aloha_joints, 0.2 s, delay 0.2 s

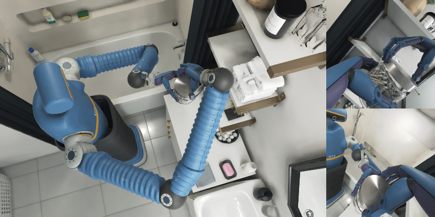R joints 114 38 -72 85 143 -97 -30, 588 -143 1520, -20 2 -98, -19 98 6, 99, tips 16 -14 142, 23 99 143, 6 101 143, -11 97 137. L joints 73 12 -47 131 8 -95 139, 586 -133 1461, 55 -84 -1, -84 -55 -1, 103, tips 11 15 142, 22 -102 142, 5 -104 142, -11 -105 137. Torso joints 429. Camera 396 -534 2419, 7 34 -94, 96 -27 -2
[1.266, 0.213, -0.826, 2.284, 0.139, -1.653, 2.424, 0.89, 0.011, 0.015, 0.142, 0.022, -0.102, 0.142, 0.005, -0.104, 0.142, -0.011, -0.105, 0.137, 1.994, 0.668, -1.253, 1.482, 2.500, -1.695, -0.520, 0.85, 0.016, -0.014, 0.142, 0.023, 0.099, 0.143, 0.006, 0.101, 0.143, -0.011, 0.097, 0.137, 0.429]

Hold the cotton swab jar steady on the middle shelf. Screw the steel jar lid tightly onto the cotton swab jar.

[1.268, 0.207, -0.825, 2.279, 0.136, -1.653, 2.428, 0.76, 0.019, -0.028, 0.145, 0.022, -0.073, 0.142, 0.006, -0.088, 0.142, -0.010, -0.099, 0.138, 1.998, 0.661, -1.246, 1.467, 2.506, -1.710, -0.521, 0.72, 0.015, 0.006, 0.145, 0.022, 0.092, 0.143, 0.006, 0.098, 0.143, -0.010, 0.096, 0.137, 0.429]
